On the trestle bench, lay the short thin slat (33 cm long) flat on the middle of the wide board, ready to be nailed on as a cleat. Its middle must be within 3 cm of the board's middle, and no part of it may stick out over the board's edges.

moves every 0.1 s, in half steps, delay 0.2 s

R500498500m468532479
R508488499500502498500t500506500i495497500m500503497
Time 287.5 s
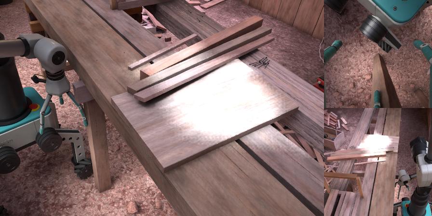C539 R413692462495600504566500576175t500404700i583548700m415549699e353585404

R493480489496510500500t500512500i490494500m510494500
R484478486494512503500t500512500i490494500m512493501
Rt500511500i491495500m514491502
R489494493t500511500i490495500m513492501
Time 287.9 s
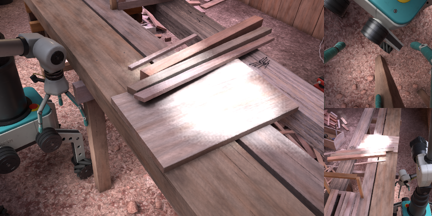C539 R412690461495600503569501572159t500416700i573542700m424545698e351584405

Rt500511500i491495500m511493501
Rt500511500i491494500m510494500
Rt500511500i491494500m510494500
Rt500511500i490494500m509494500
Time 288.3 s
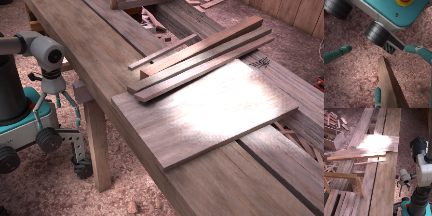C539 R411690460494600502570502571128t500430700i562536700m439535700e350584405

Rt500511500i490495500m510494500
R498496502t500511500i490495500m510494500
Rt500511500i490494500m510494500
Rt500512500i490494500m510494500
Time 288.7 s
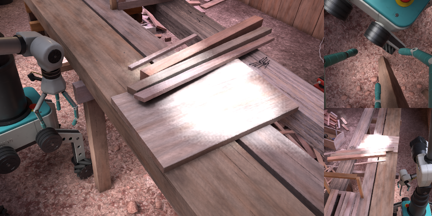C539 R411690460494600502570502571099t500445700i549529700m452528700e350584405

R498498500t500512500i490494500m510494500
Rt500512500i490494500m511494500
Rt500512500i489494500m511494500
Rt500512500i489494500m511494500
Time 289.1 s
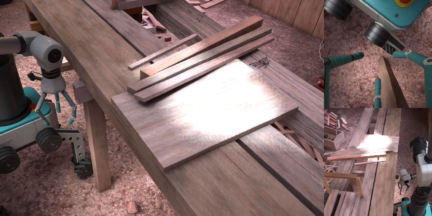C539 R411689460494600502570502571068t500461700i536521700m465520700e350584405

Rt500506500i489494500m510495500
Rt500506500i495497500m505497500
Rt500502499i498499499
Rt500509498i492495498m508495498
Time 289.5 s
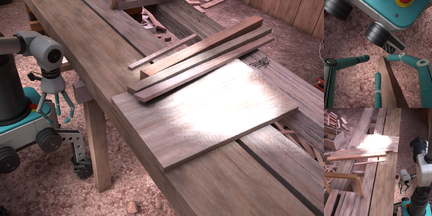C539 R411689460494600502570502571042t500472700i524514700m477513700e350584405

Rt500501500i498499500m501499500e504496502
R498500500e506492501
Re506488503
Re506486503
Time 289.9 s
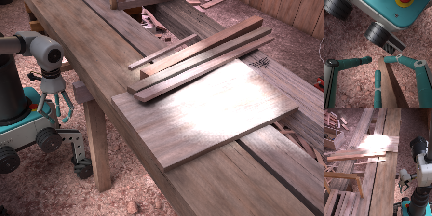C539 R411689460494600502570502571035t500476699i521512699m479512699e350583405

Re509484505
Re509480507
Re511476507
Re511474509
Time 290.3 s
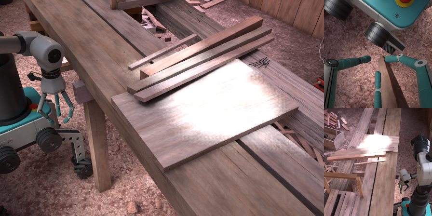C539 R411690460494600502570502571037t500475700i521513700m478512700e351580406

R500500500e513472511
Re514470513
Re514468513
Re514468513
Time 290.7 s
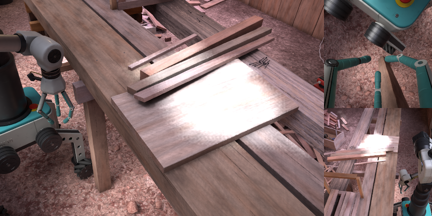C539 R411690460494600502570502571037t500475700i521513700m478512700e352576407

Re516468514
Re516466514
Re518464516
Re518464518
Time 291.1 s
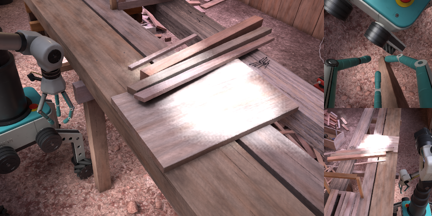C539 R411690460494600502570502571037t500475700i521513700m478512700e354571410

R500498502e520464518
Re520464518
Re520464520
Re520462520
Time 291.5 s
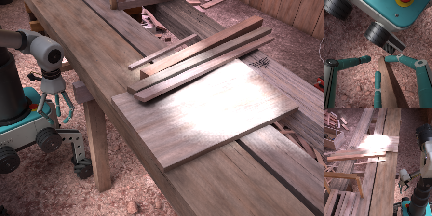C539 R411690460494600502570502571037t500475700i521513700m478512700e357565412

Re521462522
Re523462522
Re523462524
Re523466522
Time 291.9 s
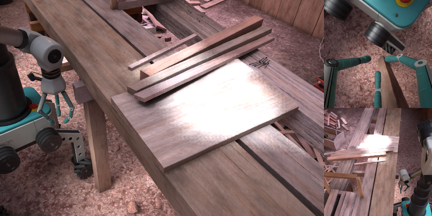C539 R411690460494600502570502571037t500475700i521513700m478512700e360558416

Re520472518
R500496500e516478514
Re511482511
hold
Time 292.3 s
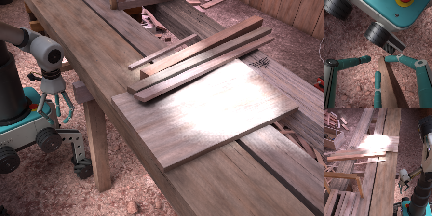C539 R411690460494600502570502571037t500475700i521513700m478512700e363554419

hold
hold
hold
R499478490510506499500
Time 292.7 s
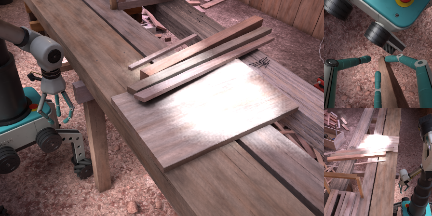C539 R411690460494600502570502571037t500475700i521513700m478512700e364552420

R499458478518512498500
R500434464526518495500
R501416458528522495500
R505396453528522497500
R510382449528522499500
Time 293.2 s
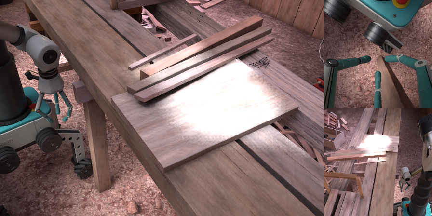C539 R411683457496599512575495566037t500475700i521513700m478512700e358546409

R512374450524520499500
R517370452522518499500
R521368455518516500500
R527368459516516500500
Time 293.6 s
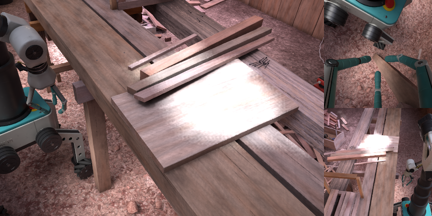C539 R413664450500596526582485555037t500475700i521513700m478512700e352534392

R534368464514516500500
R543370469512516501500e501426436
R554374478512516501500e508436445
R565378487512518499500
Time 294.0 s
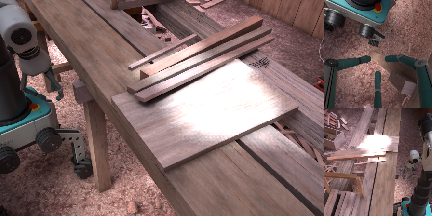C539 R417643443503594535587480546037t500475700i521513700m478512700e350521379

R578388497512518497500
R589398508513520494500
R599412521515522494500
R608424532517524492500
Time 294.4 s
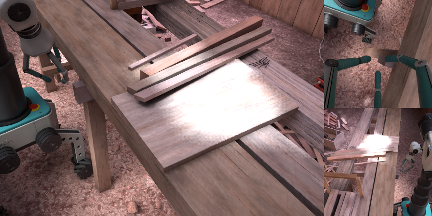C539 R429624441508591540591477535037t500475700i521513700m478512700e352514373

R613440541519526492500
R618452547521526492500
R619464553523526489500
R621472557523526489500
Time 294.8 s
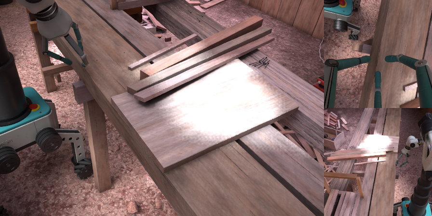C539 R446612446517587547593471520037t500475700i521513700m478512700e357519374

R620480561523528489500e544574553
R620484563523528491500e545578563
R620490565523528491500
R618496563523528491500
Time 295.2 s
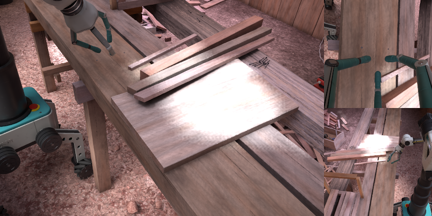C539 R467607455529579554593464502037t500475700i521513700m478512700e365530382

R614500561521526492500
R607502558521526492500
R599502553519524492500
R588504548517522494500
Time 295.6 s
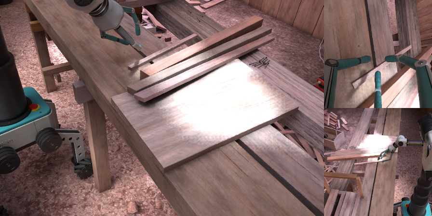C539 R487606465541570559591461483037t500475700i521513700m478512700e373541393

R577504541515520494500
R564504535514516496500
R543502523508512497500
R522500514504506498500
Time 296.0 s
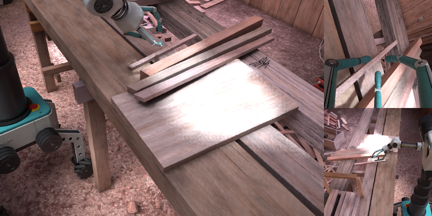C539 R502607473550562560586460469037t500475700i521513700m478512700e379548404

hold
hold
hold
R506510513
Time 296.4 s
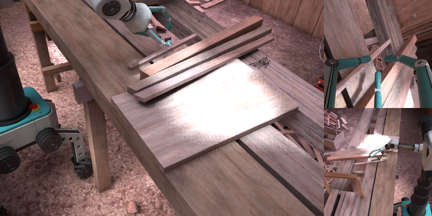C539 R507607475553560560585460465037t500475700i521513700m478512700e380550407

R511524523
R516540530
R513548527
R510548519
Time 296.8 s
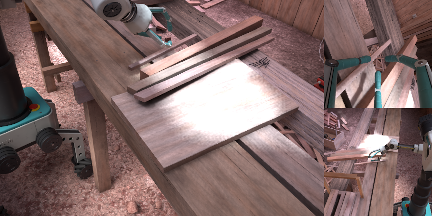C539 R508609477553560560585460465037t500475700i521513700m478512700e382551409

R503542510t500503500i498498500m503499500
R500530504t500508500i493496500m508496500
R498520500t500501500i498499500m502499500
R498512500t500506499i493496498m507496498
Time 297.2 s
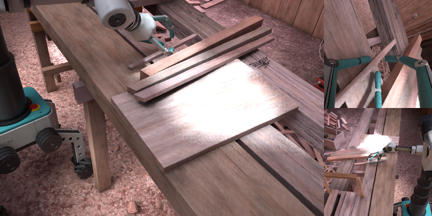C539 R510617480553560560585461464034t500477700i520512700m480512700e385552412

R496506498t500503500i498499500m502499500
R496502498t500505500i497498500m504498500
R496502498t500499500i498499501m498501501
Rt500502499i497498499m503498499
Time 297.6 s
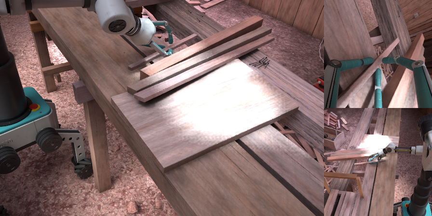C539 R510619480553560560585460464021t500483699i514508699m486509699e385552412

Rt500506498i493496497m508494497
Rt500509497i489494495m513492495
Rt500509497m512492495
Rt500508498i496498499m509491496
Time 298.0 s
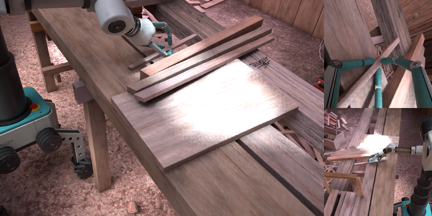C539 R509620480553560560585460464014t500485698i509505697m488509699e385552412

Rt500506499i501500501m504490498
R498490500
R498480500
R498466500t500503499i503502501m502493498
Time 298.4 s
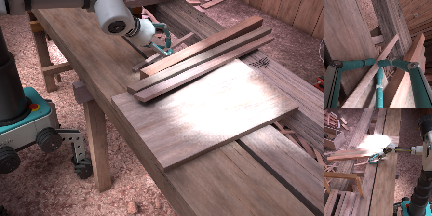C539 R509620479553560560585460464010t500486698i505503696m489510699e385552412

R498454502m503493498
R500448500
R500446502
R498456500
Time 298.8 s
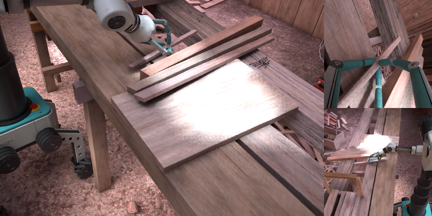C539 R509615479553560559585460465013t500485699i507504697m487508699e384552411

R498472500
hold
hold
hold
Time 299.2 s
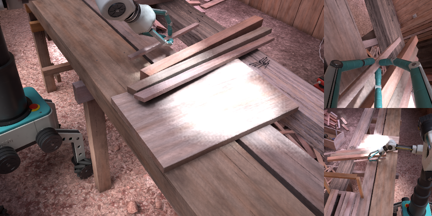C539 R509609479553560559585460464014t500485699i508504697m487508699e383551410

hold
R498476500e502500498
R501456494e501496492
R509440473500502500500e506492479
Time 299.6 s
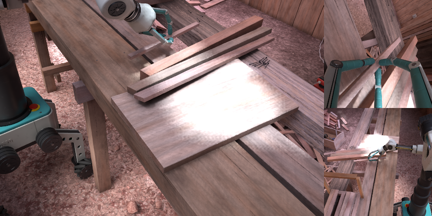C539 R509609479553560560585460465014t500485699i508504697m487508699e383551410

R518438450500504500500e510486465
R529450420500508500500
R541464399500514500500
R545480384500518500500
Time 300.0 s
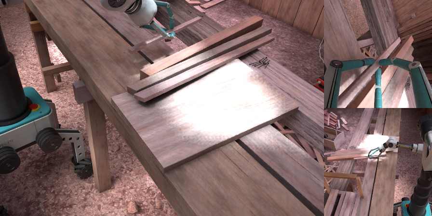C539 R511600474554560559584460463014t500485699i508504697m487508699e384550406

R548490376500520500500
R548494374500522500500
R548496374500524498500
R548496374500524498500
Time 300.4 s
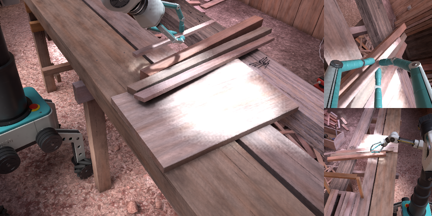C539 R519597455559560554581461455014t500485699i508504697m487508699e386546399

R548498374498522498500
R550498373498518500500
R550500375498514500500
R547510384
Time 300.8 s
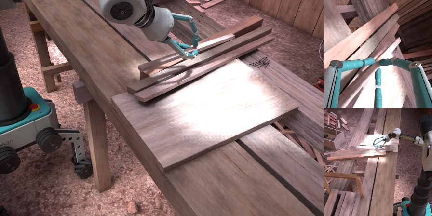C539 R528597434566560546574460446014t500485699i508504697m487508699e389544395

R540524395e550472466
R531540416
R523552437
R514556462
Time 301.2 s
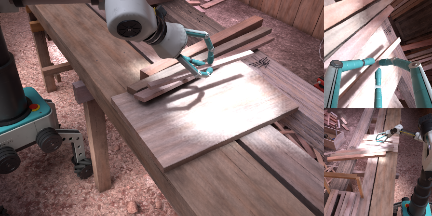C539 R535600415567560543572460443014t500485699i508504697m487508699e396539389

R506556479m504495498
R503546492
R500538496
R498526500
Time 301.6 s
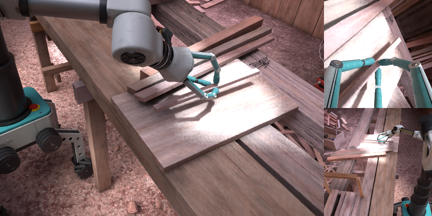C539 R538609408568560542572460443014t500485699i508504697m487508699e400539389

R498518500
R496510502
R498504502
hold
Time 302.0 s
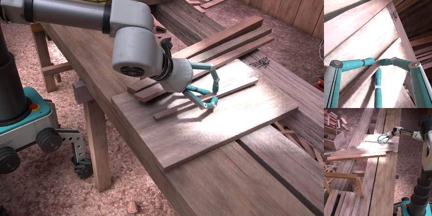C539 R538614408568560542571460443014t500485699i508504697m487508699e402540390

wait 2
Rt500502499m502498499
Rt500499500m500500501
Ri501501500m499500500
Rt500498500i502501500m498500500
Rt500497500i503501500m498501499
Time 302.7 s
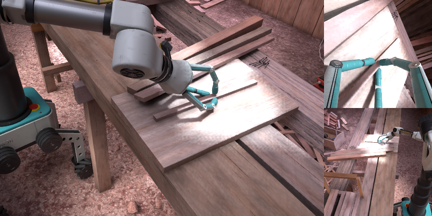C539 R538615408568560542571460443016t500484699i508505697m486509700e402540391

Rt500496500i503502500m497501499
Rt500495501i503502500m496501500
Rt500495501m498501500
Rt500490501i507504501m495503501
R498494502t500489501i508504502m494503501
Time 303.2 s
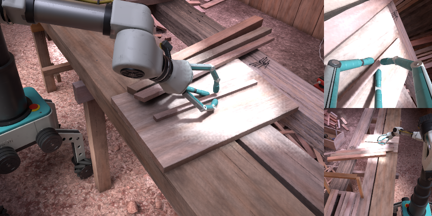C539 R538614408568560542571460443021t500482698i512507697m483511699e402540391

R496488502t500487502i508505502m494502501
R496482502t500489502i505503501m495501500
R496468502t500487502i506504501m495502500
R496452500t500483500i510506500m492505500
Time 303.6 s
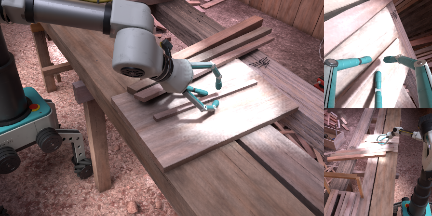C539 R538613408568560542571460442038t500473699i520512699m477513700e401540390

R494432499t500494499i509505500
R492414497t500502499
R487406493t500506500
R483406492
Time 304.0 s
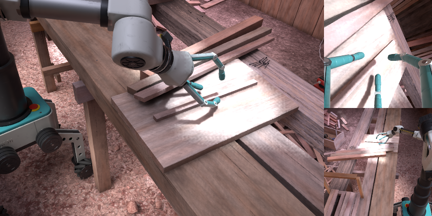C539 R537606408568561542571460443062t500458699i530518699m469518700e398538387

R481414490
R481424490
R485440494502500500500
hold
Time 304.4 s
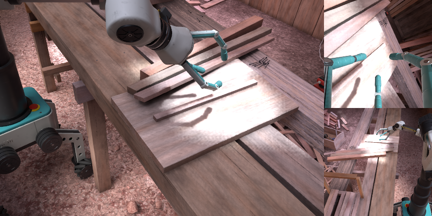C539 R535592406568561542571460443060t500463700i531518699m469518700e393535383

R494482501
hold
hold
hold
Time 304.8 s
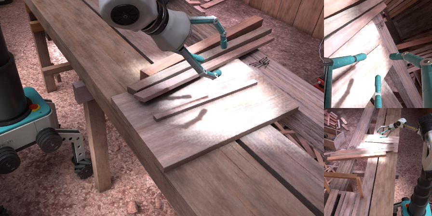C539 R534586405568560542571461442060t500463700i531518699m469518700e392534381

hold
hold
hold
hold
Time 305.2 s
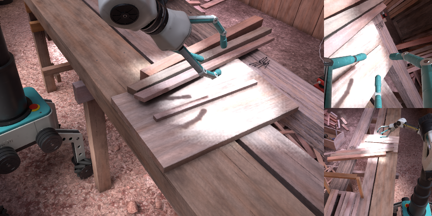C539 R534586405568560542571461442060t500463700i531518699m469518700e392534381

hold
hold
hold
hold
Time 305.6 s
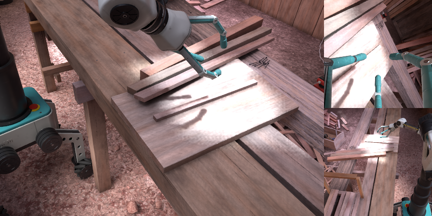C539 R533586405568560542571461442060t500463700i531518699m469518700e392534381

done
